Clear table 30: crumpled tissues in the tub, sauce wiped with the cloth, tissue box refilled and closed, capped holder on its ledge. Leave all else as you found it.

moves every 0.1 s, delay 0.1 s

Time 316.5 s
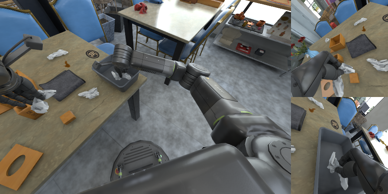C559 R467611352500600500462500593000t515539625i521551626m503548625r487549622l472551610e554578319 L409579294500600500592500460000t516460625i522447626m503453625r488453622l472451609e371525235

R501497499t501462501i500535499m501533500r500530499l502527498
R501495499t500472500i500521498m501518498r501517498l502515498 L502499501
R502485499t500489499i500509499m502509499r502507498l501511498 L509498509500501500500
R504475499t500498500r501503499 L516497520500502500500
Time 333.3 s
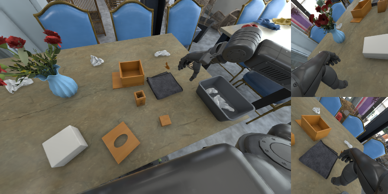C559 R555589337500600500455500589068t515505625i521588626m504588626r488589622l472589609e634552268 L375589249500600500491500400069t515495624i521411625m504412625r487411622l473409609e390581164

B512521525
B507511514
hold
hold
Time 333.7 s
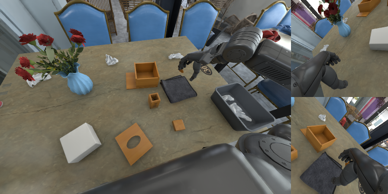C559 R555589337500600500455500589068t515505625i521588626m504588626r488589622l472589609e631551271 L375589250500600500491500400069t515495624i521411625m504412625r487411622l473409609e389581163

hold
hold
hold
hold
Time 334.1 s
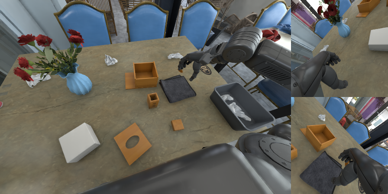C559 R554589337500600500455500589068t515505625i521588626m504588626r488589622l472589609e630552271 L374589250500600500491500400069t515495624i521411625m504412625r487411622l473409609e388581163

hold
hold
R502496512500502500500
R504492525500504500500
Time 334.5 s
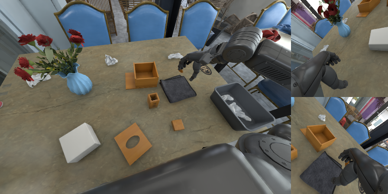C559 R554589337500600500455500589068t515505625i521588626m504588626r488589622l472589609e630552271 L374589250500600500491500400069t515495624i521411625m504412625r487411622l473409609e388581163

R506488540500506500500
R507486549500507500500
R508485556500508500500
R509487559500508500500
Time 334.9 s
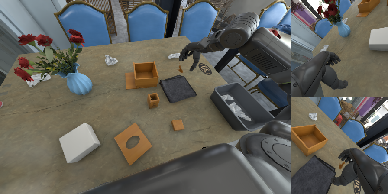C559 R557584353499600500462500592068t515505625i521588626m504588626r488589622l472589609e626556280 L374589250500600500491500400069t515495624i521411625m504412625r487411622l473409609e388581163

R509492561500509500500
R508497561501510499500
R507504561501510499500e469506534
R507510561501510499500e468504532
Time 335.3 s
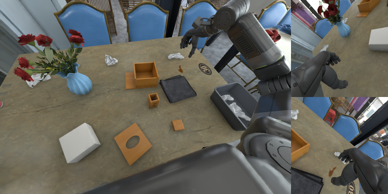C559 R560582375499600499473500596068t515505625i521588626m504588626r488589622l472589609e615562295 L374589249500600500491500400069t515495624i521411625m504412625r487411622l473409609e388581163

R507517560501510500500e468504529
R506523558501510500500
R505530554501510499500
R505534551501510499500
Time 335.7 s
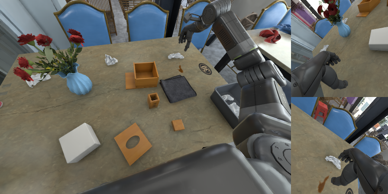C559 R563588397499600499486501599068t515505625i521588626m504588626r488589622l472589609e603563306 L374589249500600500491500400069t515495624i521411625m504412625r487411622l473409609e388581163

R504536546501509499500
R503536542501508500500
R502530534502506500500
R502523526502505499500
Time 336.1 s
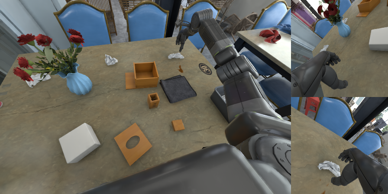C559 R564602414499600498497502600068t515505625i521588626m504588626r488589622l472589609e588565315 L374589249500600500491500400069t515495624i521411625m504412625r487411622l473409609e388581162

R502513514
hold
hold
hold
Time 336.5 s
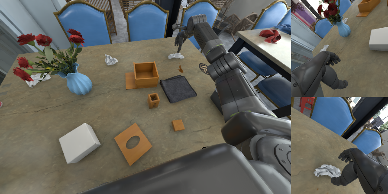C559 R565607419500600500500500600068t515505625i521588626m504588626r488589622l472589609e579565319 L375589249500600500491500400069t515495624i521411625m504412625r487411622l473409609e388581162

R501499500
hold
hold
R503508498t500504500i500496500m500495500r500495500l500497500
R505518496500501501500l500497500
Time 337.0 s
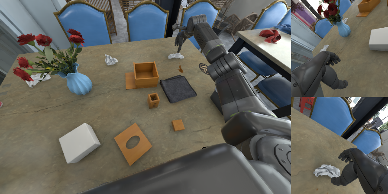C559 R565607420500600500500500600068t515505625i521588626m504588626r488589622l472589609e579565319 L374589249500600500491500400069t515495624i521411625m504412625r487411622l473409609e388581162

R507529494t500504500i500496500m500495500r500495500l500498500
R506532495t500504500i500496500m500495500r500495500l499502499
R503530497i500496500m500495500r500495500l499503498
R501524498t500504500i500495500m500495500r500495500l499504498
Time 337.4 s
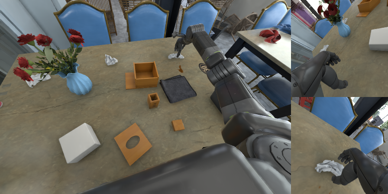C559 R567618418499600500501500600057t515510625i521582626m504581626r488582622l473582611e581570317 L374589249500600500491500400069t515495624i521411625m504412625r487411622l473409609e388581163

R500513499t500504500i500495500m500495500r500495500l499508498
R501505499t500504500i500495500m500495500r500495500
Rt500504500i500495500m500495500r500495500
Rt500504500i500494500m500494500r500495500
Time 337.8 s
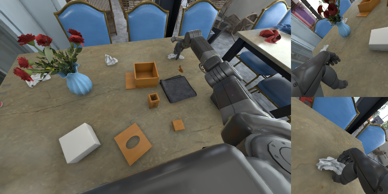C559 R567623418499600500501500600046t515515625i521576626m504575626r488575622l472589609e581573316 L374589249500600500491500400069t515495624i521411625m504412625r487411622l473409609e388581162

Rt500504500i500494500m500494500r500495500
Rt500505500i500494500m500494500r500495500
Ri500494500m500494500r500495500
Rt500505500i500494500m500494500r500495500
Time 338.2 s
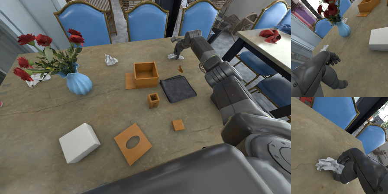C559 R567623418499600500501500600034t515520625i521569626m504568626r488569622l472590609e581573316 L374589249500600500491500400069t515495624i521411625m504412625r487411622l473409609e388581163

Rt500505500i500494500m500494500r500495500
Rt499505500i500494500m500494500r500495500
Rt499505500i500494500m500494500r500494500
Rt500505500i500494500m500494500r500494500
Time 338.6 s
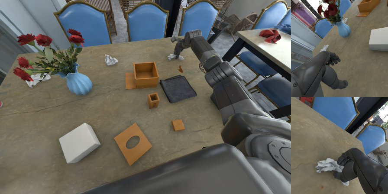C559 R567623418499600500501500600021t515525625i521562626m504560626r488563622l472590609e581573316 L374589249500600500491500400069t515495624i521411625m504412625r487411622l473409609e388581163

Rt500506500i500493500m500494500r500494500
Rt500505500i500493500m500494500r500494500
Rt500506499i500493499m500494499r500494500
Rt500506500i500493499m500494500r500494500
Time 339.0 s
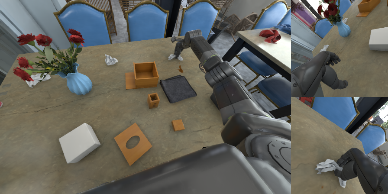C559 R567623418499600500501500600007t515531625i521554626m504553626r488556622l472590609e581573316 L374589249500600500491500400069t515495624i521411625m504412625r487411622l473409609e388581163

Ri500494499m500494500r500494500
Rt500504500m500496500r500494499
Rt500506499i500497499
hold
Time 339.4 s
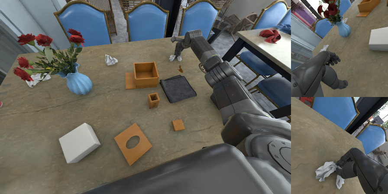C559 R567623418499600500501500600000t515535625i521549625m504547626r488548622l472590609e581573316 L374589249500600500491500400069t515495624i521411625m504412625r487411622l473409609e388581163

Rt500507499
Rt500507498i499496499m500498499
Rt502521492i498488496m501494497l501499500
R502500501t504534483i497481491m501491494
Rt505538480i497479489m501490493l500498501
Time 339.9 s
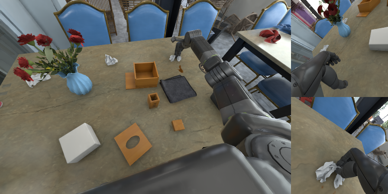C559 R567623418499600500501500600000t515537625i521550626m504547626r488547621l472589609e581573316 L374589249500600500491500400069t515495624i521411625m504412625r487411622l473409609e388581163

Rl500498501
Rm501489494
Rl500499500
Rl500501500
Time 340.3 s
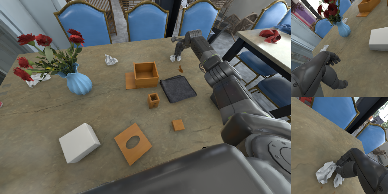C559 R567623418499600500501500600000t516539624i522550626m504547625r488547621l472588610e580573317 L374589249500600500491500400069t515495624i521411625m504412625r487411622l473409609e388581163

hold
hold
R501488500 L497496511500498500500
R500474499 L492493523500496500500
R499458497500499500500 L487490538500494500500e472477523
